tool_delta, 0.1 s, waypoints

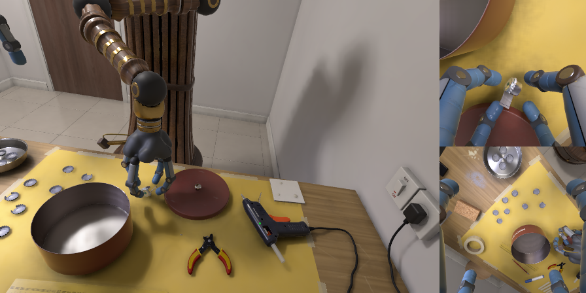R -483 180 492, 0 100 0, 100 0 -8, 195, tips 0 -110 179, 109 0 179, 0 109 179, -109 0 179. L -143 523 505, -2 99 -17, -93 5 36, 54, tips 0 37 179, 36 0 179, 0 -36 179, -36 0 179. Camera 559, 7 58 81, 99 -13 0

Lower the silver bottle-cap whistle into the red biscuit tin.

R500500500500500500500 L500503510500500500501t500501499i500500500m500500500r500500500
